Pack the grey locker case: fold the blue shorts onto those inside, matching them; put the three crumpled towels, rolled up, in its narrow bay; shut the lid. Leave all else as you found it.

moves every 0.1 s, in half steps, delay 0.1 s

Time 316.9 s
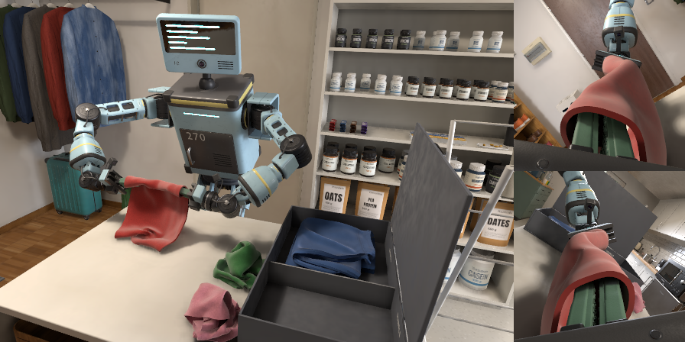C520 R395615536594487468470426440003e321571607 L428615524406487532512574566004e538580537

R514526542518498503500 L514528542513502487500
R513532540516498505500 L513534540512502486500
R515532539517498507500 L513534540510502484500
R513532540515498508500 L515534539508502485500
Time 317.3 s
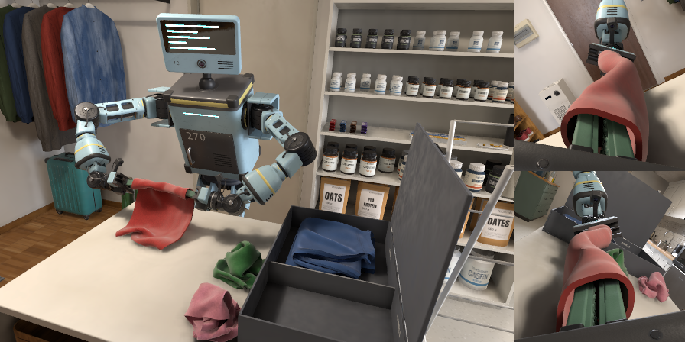C520 R398622545594494467472434431003e319570610 L431622534405494532520566572004e541578538

R513534540514500510500 L515536539505502484500
R512536538514500512500 L514536535503500482500
R511536534516500516500 L511538534501500479500
R511540532515500520500 L511540532500500475500
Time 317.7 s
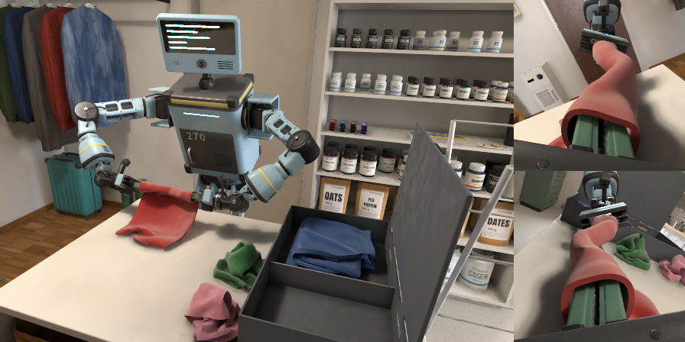C520 R401629554594504467476440424003e317570613 L434629542405504532528560575004e544577539

R510542530514500523500 L510542530498500473500
R509544529514500525500 L511544528495500472500
R509544527513500527500 L511546526493500471500
R508544525512500530500 L508546525492500469500
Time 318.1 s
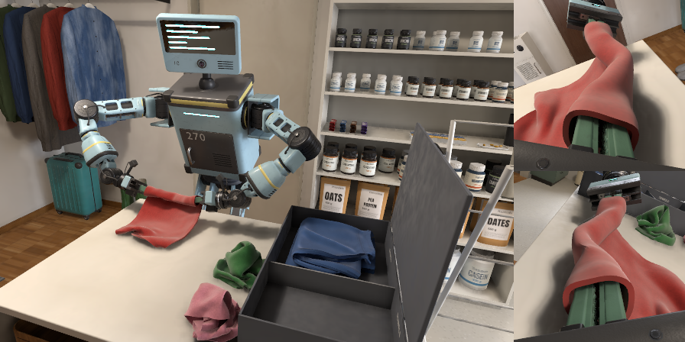C520 R403638560592523468485445418003e316568614 L437639549408523532539555574004e544573538

R507544521511498532500 L507546521491500467500
R506544517511498532500 L508544516489500468500
R505542515513500532500 L507542515489500468500
R504538511512500530500 L506538511490500470500
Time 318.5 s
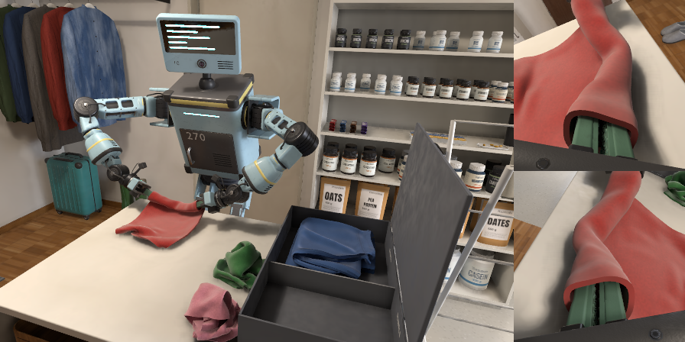C520 R405648565584546471498450413003e318565612 L438649553416546529551550570004e540569537

R500524506506500519500 L504522505494500481500
hold
R501500502
L500500500
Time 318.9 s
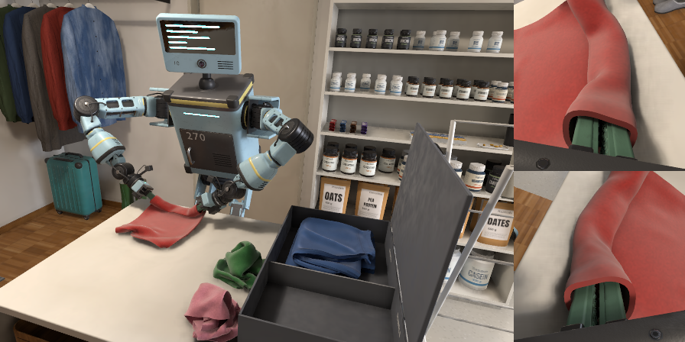C520 R405654567577559474504455411003e319564609 L439654555423559526558545568004e535566535

R500500500
L500500500500500500508
hold
hold
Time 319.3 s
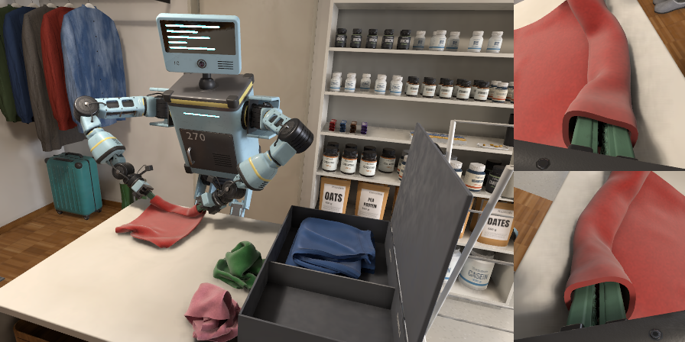C520 R405654567577559474504455411003e319564609 L439654555423559526558546568011e535566535

hold
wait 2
L504498499500498500500e500494500
L508496498499496498500
L512494498500494500500
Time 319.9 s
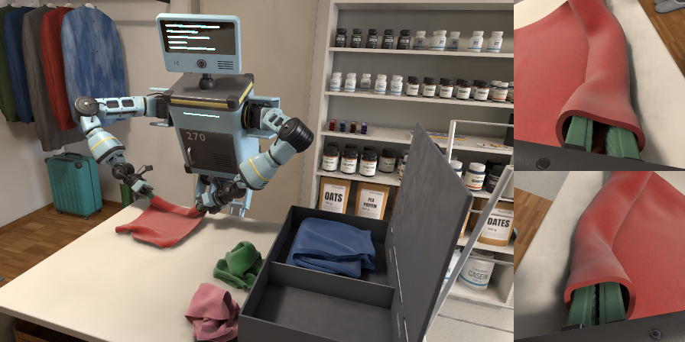C520 R405654567577559474504455411003e319564609 L440653554423559525557546568012e535565535

L516492497500494500500
L519492494500494500500
L521490493500492500500
L523488494500492500500e527490512
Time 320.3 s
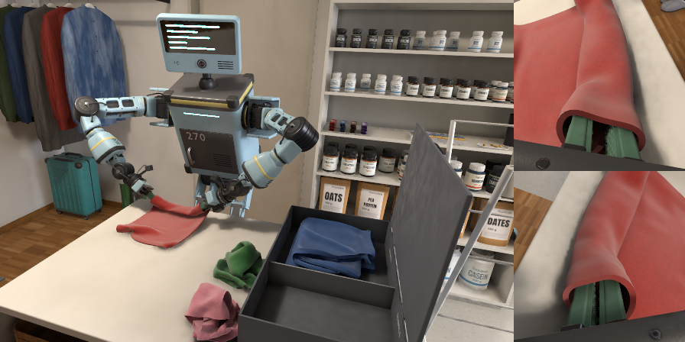C520 R405654567577559473504455411003e319564609 L443652553422559522554545571012e540564537

L525486492500490500500e530486513
L527488491500490500500e533492517
L529488491500490500500
L529486491502490499500
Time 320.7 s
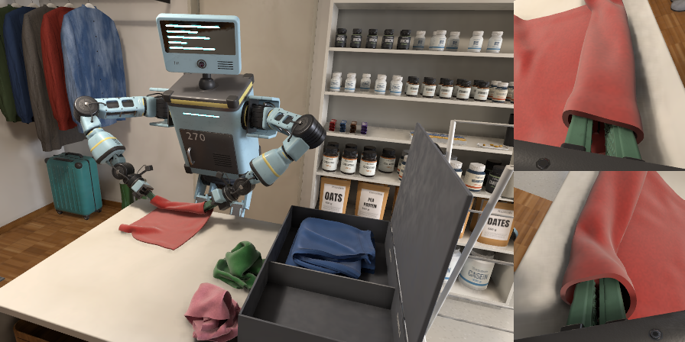C520 R405654567577558473504455411003e319564609 L449649551421559516549546574012e547563540

L527486491500490500500
L525486492500490500500
L527486491500490500500
L523486493500490500500
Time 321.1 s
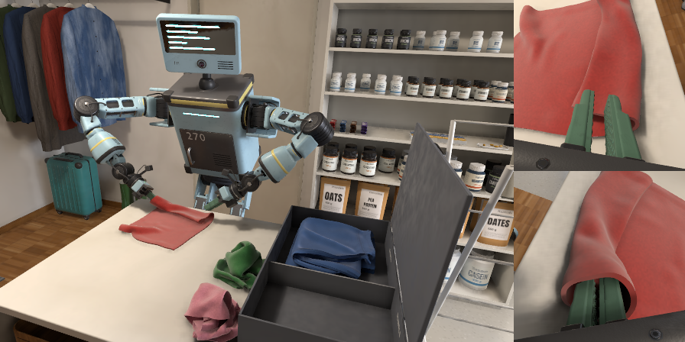C520 R405654567577559474504455411003e319564609 L455646549420559510543545578012e555561545

L514494498
hold
hold
hold
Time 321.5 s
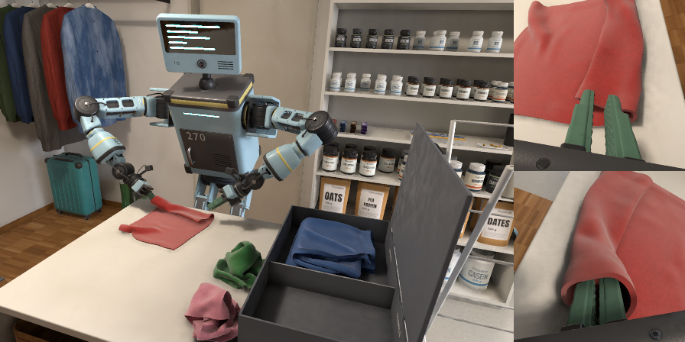C520 R405654567577559473504455411003e319564609 L457644549420559507540545580012e560561548

R500500500500500500510
R500500500500500500509
hold
hold
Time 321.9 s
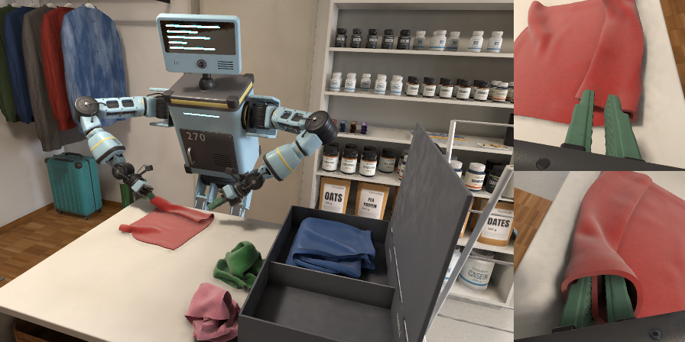C520 R405654567577559473504455411012e319564609 L457644549420559507540545580012e560561548

hold
R498500501
R496498501
R492496502501502502500
R490494503501506502500
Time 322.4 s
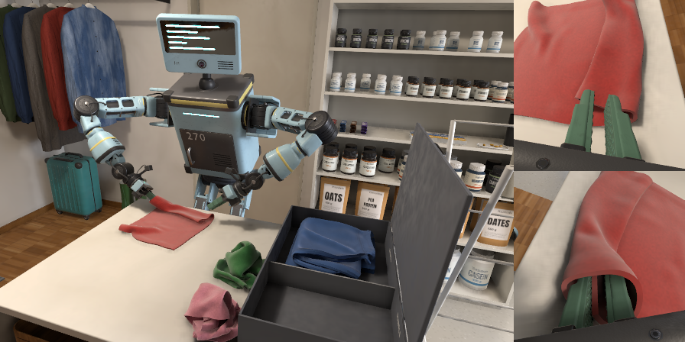C520 R404653567576559473504455411012e319563609 L457644549420559507540545580012e560561548

R487492506500508500500
R484490508499510498500
R479488507500512500500
R477488507500512500500
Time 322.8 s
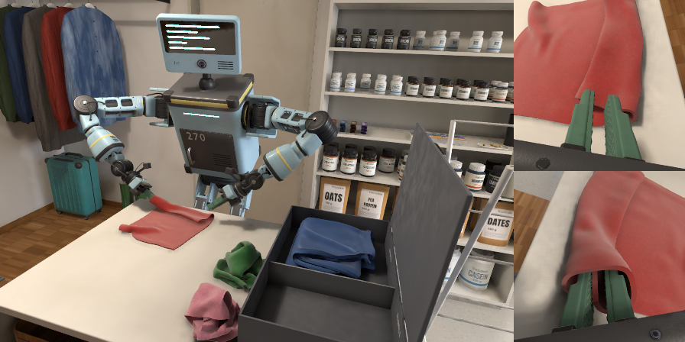C520 R401652568574559468498455411012e316564615 L457644549420559507540545580012e560560548

R475486506500514500500
R473486509500514500500 L500498500500498500507
R473486509500514500500 L496490501503498497500
R473486509500516500500 L491482505506496492508
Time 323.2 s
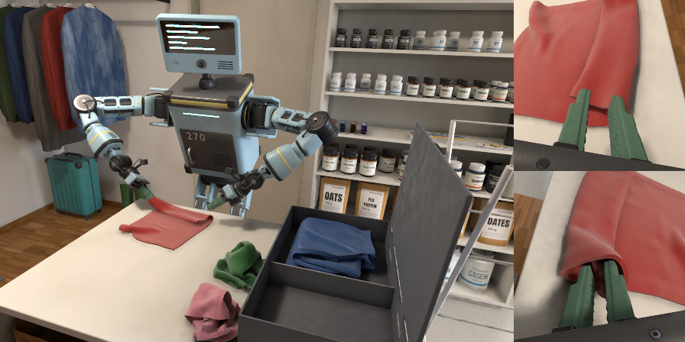C520 R395649570571559461489455411012e311564625 L457644549420559506539545580019e560561548

R473486509500516500500 L487476506508496491500
R471488509500516500500 L487476506510496491508
R473486509498514501500e489516563 L487478506509498489500e482472491
R479486507500514500510e491522562 L487480504509496489510e485480494
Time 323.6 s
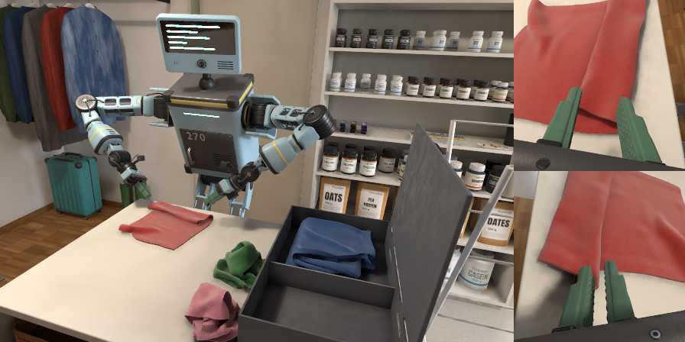C520 R389645572565559452478455414012e308566638 L455639550424564508540537584035e557555546

R497480503507512502500e495526548 L487482506509496489500e485482492
R512472498513512502512e500524525 L487486506509496489509
R521470493516512503500e501522508 L485494507508496487500e480492485
R523472493516512503513e503518491 L485498505508496485510e479498488
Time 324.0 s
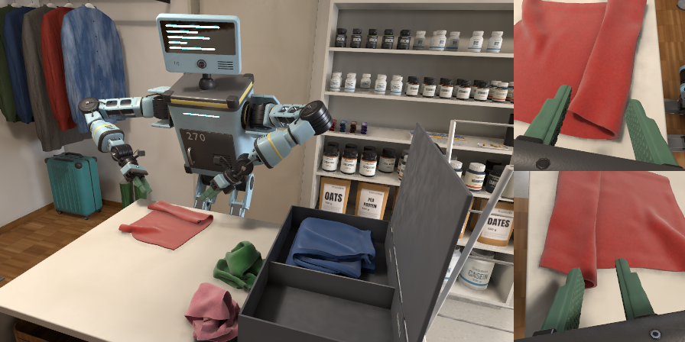C520 R390641572560563451470460413032e307571648 L452636551430570510540528587054e553551545

R527476491520514502500e504512473 L487500506510498484500e474496485
R529480491520516502514e505514463 L487502506510498484509e470492487
R530490490520512504500e508528460 L487502504508498485500e469494483
R531500492521508506514e514552460 L489504504508498487508e472498486
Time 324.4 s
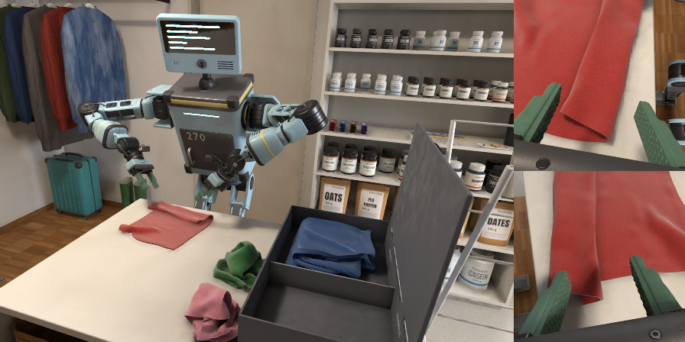C520 R396636571554571454462472412059e307575643 L449636552439578514541517589073e548550542

R531502492523506507500e520568460 L489502504506500487500e475498487
R530506494525504506512e529578459 L489504506506500485507e475502487
R531506492523502507500e537584458 L489504506506498487500e475504489
R529508493523502507510e546588460 L489506506506498487507e475506489
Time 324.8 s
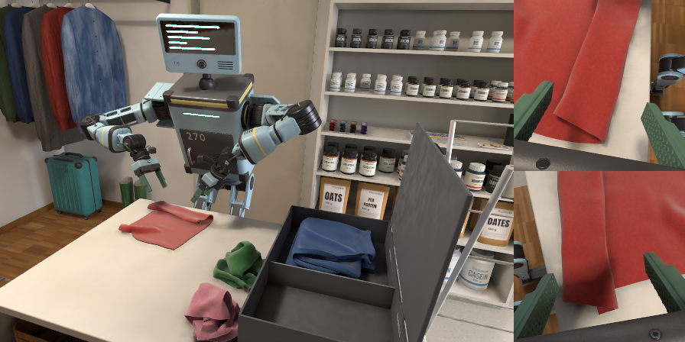C520 R403636569549580466459487410085e312588634 L446637553447583517542508590088e542550539

R527506493521502506500e551586464 L490504503506500487500
R525508494518502505500e555582467 L492506502507500489500
R518506496512502504500e541556478 L494502502504500492500
R508502498 L498500501501500497500
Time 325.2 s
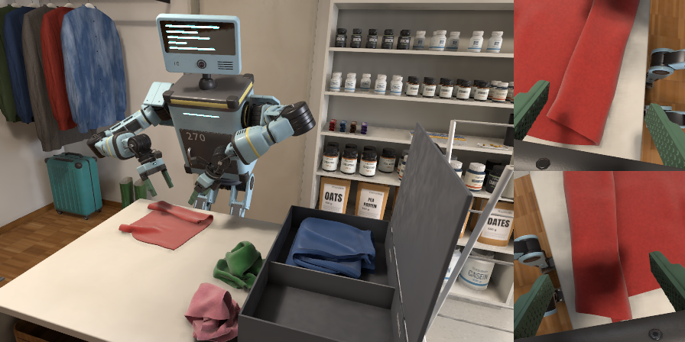C520 R409638568546586479459500409095e322607626 L444638554454586521542500591095e537551537

hold
hold
R501508502500502500500 L496510499
R501516504500504500500e506518513 L492518496500502500500
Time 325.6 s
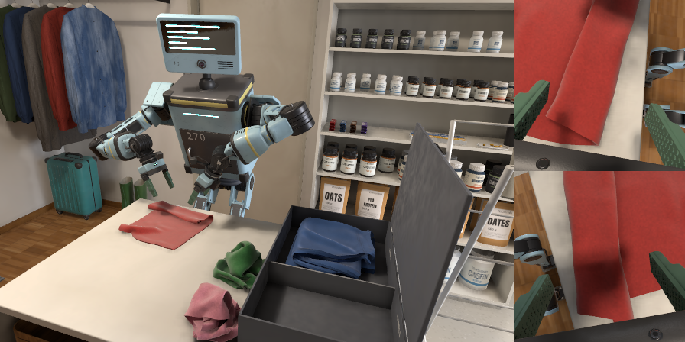C520 R409638568545587479458500409095e325610625 L444638554454586521542500591095e536550536

R501520504e509524516 L492524496500504500500
R501520504499504498500e509520516 L492524496500504500500
R501522502e508518516 L492526496500504500500e489526493
R501526504500504500500e508518516 L492528496500504500500e496538495
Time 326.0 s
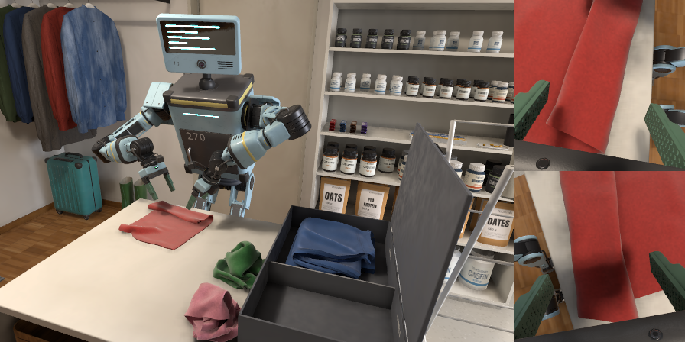C520 R410642569545587478455500410095e326614628 L442643553455587522544500590095e533553535

R503528501500506500500 L495528497500506500500e494536496
R503528501500506500500 L497530497
R501526502e509518516 L497528499498504501500
R499528503e513522519 L500530500
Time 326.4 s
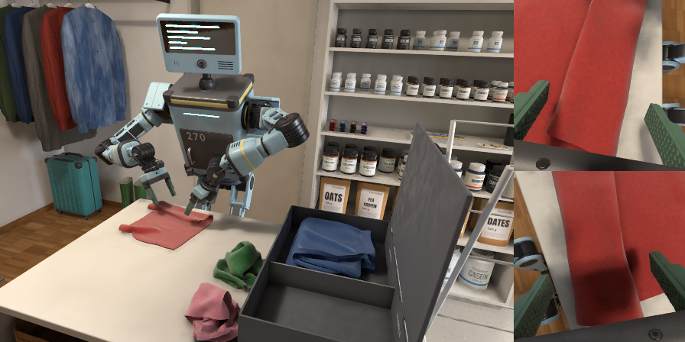C520 R410648569544587476452500412095e328617631 L441650553456587524547500588095e531560534

R500528500e512520517 L500528500
R499526498e511518515 L500526500e500528500
R499524498 L500524500e504532501
R500522500 L500522500e504528501
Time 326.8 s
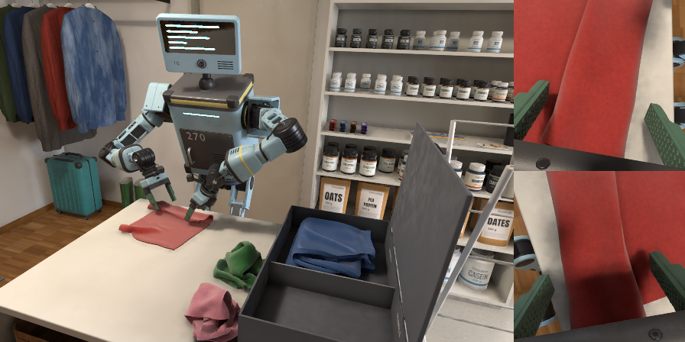C520 R410654569544587476452500412095e330621635 L441656553456587524548500588095e530565533

R501512502 L500512500
hold
L500500500
hold
R500502500500500500494 L500500500502500499494
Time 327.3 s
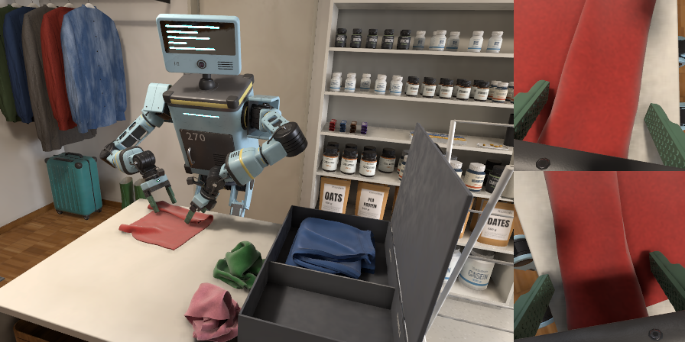C520 R410657569544587476452500412095e331623636 L441658553456587524548500588095e531568533

R501504502500502500500 L503502501
R503506503500502500491e512512511 L503502503500500500492
R503504503e514516512 L504502505
R504500505498500501492e512514511 L504500505500500500493
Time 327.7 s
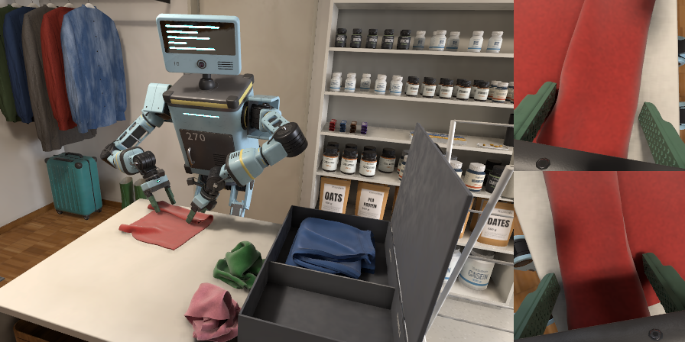C520 R410657569544587476451500413082e332624637 L441658553456587524548500588082e531569533

R502500506e511514509 L504500507e507508502
R502500506500500500493e513514508 L502500506500500500492e509510503
R504500505e513514508 L502500506e505508503
R504500505500500500493e513512508 L504500505500500500493
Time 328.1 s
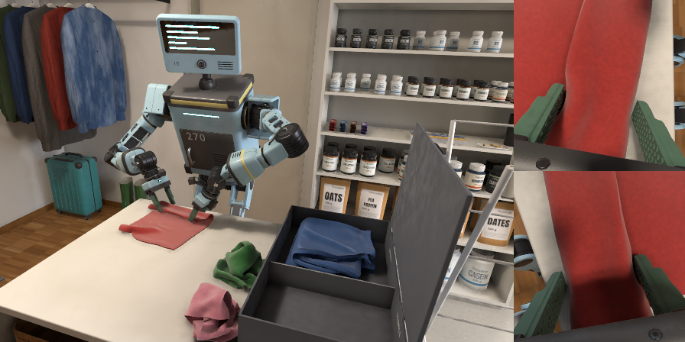C520 R411658571544586475451500413068e335627640 L442658555456587524548500588067e532570534

R502500506e514512510 L504500507
R504500505500500500492e514512510 L504500505500500500492
R504500505e513512508 L502500506
R504500507500500500493e513514508 L502502506500500500493
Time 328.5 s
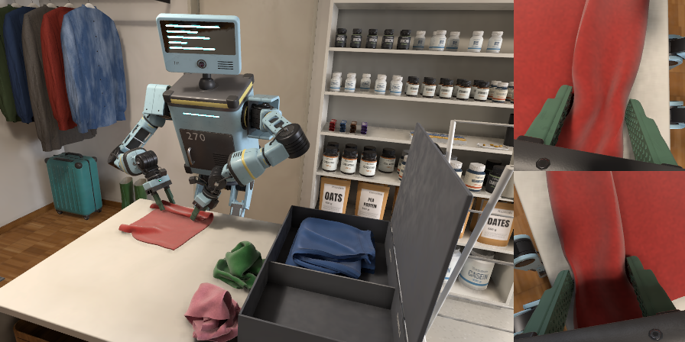C520 R411657572544586475451500413053e337629642 L443658556456587524548500588052e533570534

R502500506e514514510 L504500505
R501500504500500500492e516512510 L504500507500500500492e509510503
R504500505e516510510 L504500507e509512503
R504500505501500502493e515510508 L504500505500500500493e505506503
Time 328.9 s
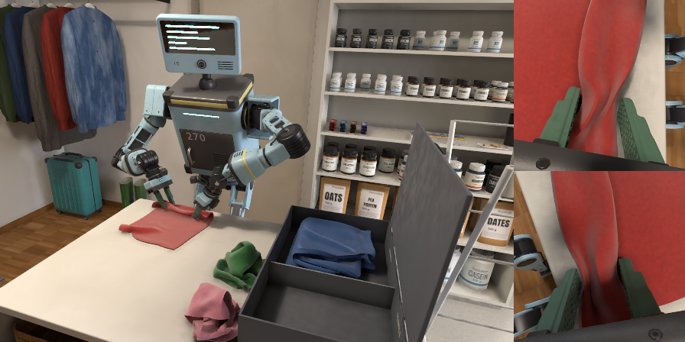C520 R412657573544586476452500413038e340632644 L444658557456587524548500588037e534571534

R504500507e516512510 L501500504
R502502506500500500497e514512510 L502502506502500499497
R501502504
hold
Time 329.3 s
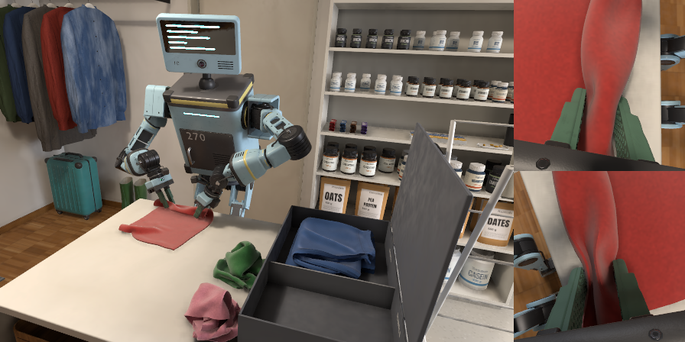C520 R413657574544587476452500412028e344635646 L444658558456586524548499588028e535572535

hold
hold
R500496500500500500503
R498490501500500500515 L500500500500500500503
R497490497
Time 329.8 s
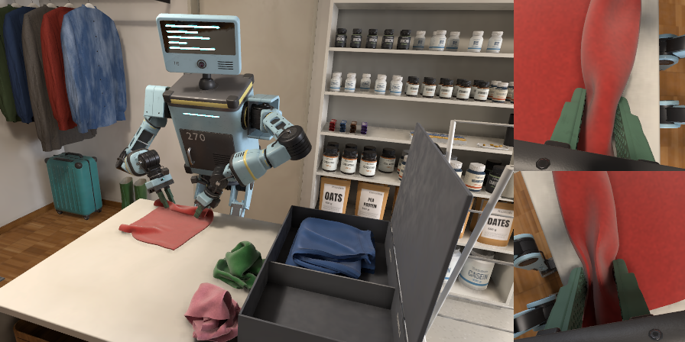C520 R413657574544586476452500412029e344635646 L444658558456586525548499588028e535572535

R496494493500500500513
R494498489 L500500500500500500497
R494498489500500500513
R494500489
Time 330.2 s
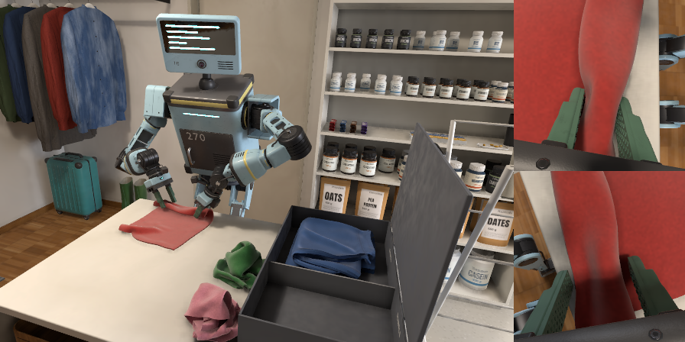C520 R412656573544587476452500412056e343635645 L444658558456586525548499588030e535572535

R494502489500500500514
R494502489
R494502489
hold
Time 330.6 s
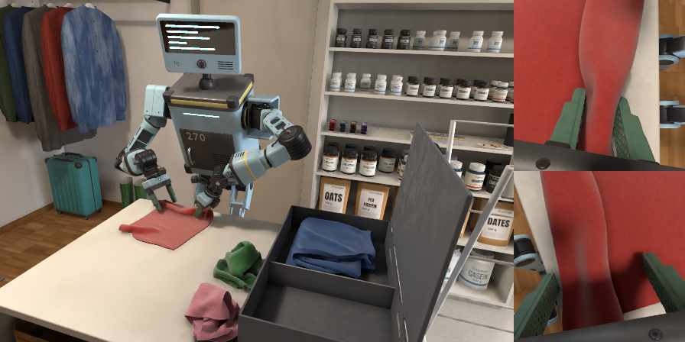C520 R411656571544587476452500412084e343634643 L444658558456586525548499588028e535572535

R499502498 L500500500500500500503
hold
hold
L500500500500500500497
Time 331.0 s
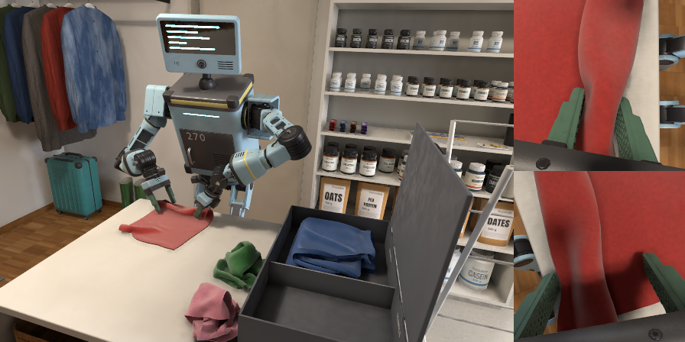C520 R410656570544586476452500412084e343634643 L444658558456586525548499588031e535572535

hold
hold
hold
R504500505500500500497 L500500500498500501500
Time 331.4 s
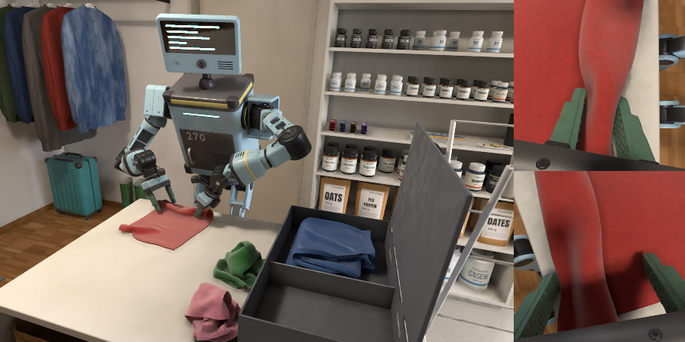C520 R410656570544586476452500412084e343634643 L444658558456586525548499588028e535572535

R506500511 L501498502e508510504
R509500514501500502497 L501498502497500499503e509510503
R509500516 Le503506501
R509500514500500500497 L500500500500500500497
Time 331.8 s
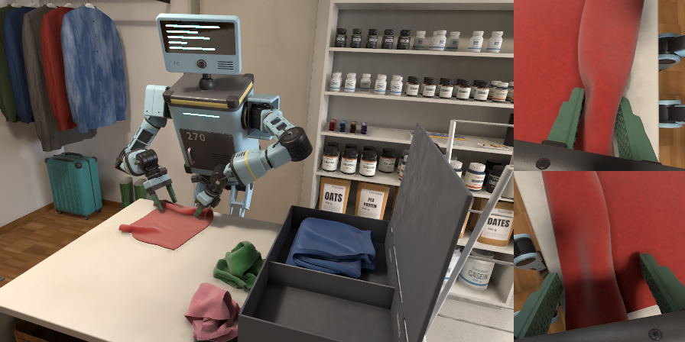C520 R412656572543587476452500412078e344635644 L444658558456587523548501588031e536573535

R506500511
R505500509500500500497
R505500509e509508510 L501500502500500500497
R502500508500500500497e511508509
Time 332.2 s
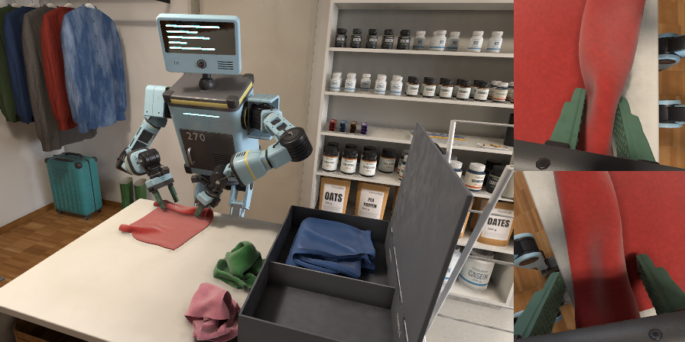C520 R413656575543587476452500413072e344635646 L444658558456587523548501588025e536573535

R502500506 L501502502500502500497
R501500502500500500497
hold
R500500500500500500497
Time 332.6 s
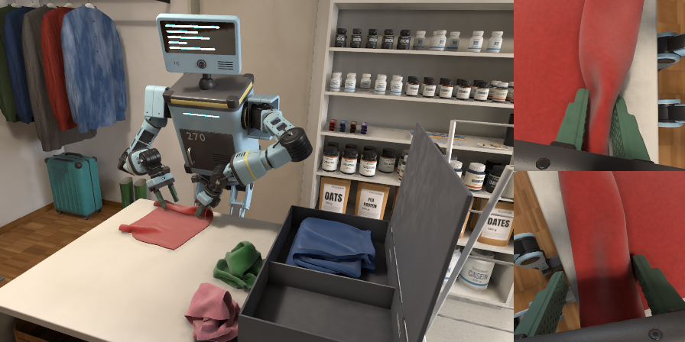C520 R413656576543587476452500413066e346636647 L444658559456587524549501587022e536574535

L501500502500498500497
R500500500500500500497
R499500498 L500500500500500500497
R499500498500500500497
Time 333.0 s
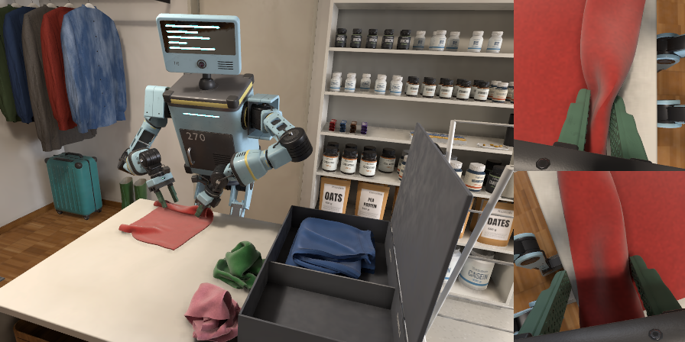C520 R413656576543587476452500413060e346636647 L445658559456587523548501588017e536574535

hold
R500500500500500500497
hold
R500500500500500500497
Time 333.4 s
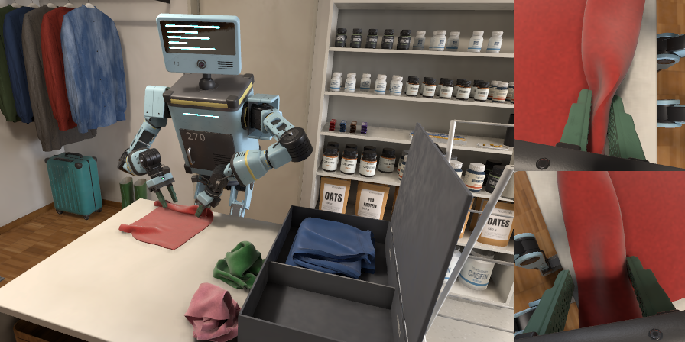C520 R413656575543587476452500413054e346636647 L444658559456587524548500588017e536574535

hold
R500500500500500500497
hold
R500500500500500500497
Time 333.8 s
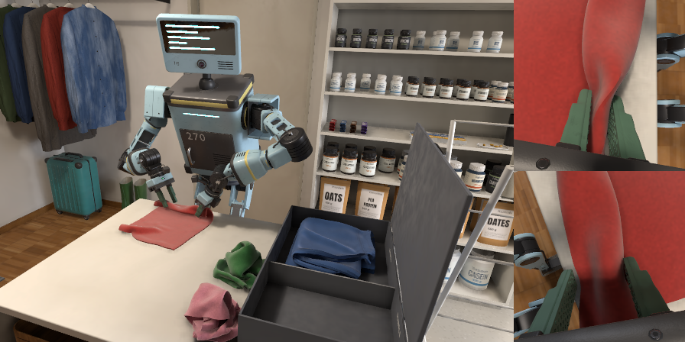C520 R413656575543587476452500413048e346636647 L444658559456587524548500588017e536574535

hold
R500500500500500500497
hold
R500500500500500500497
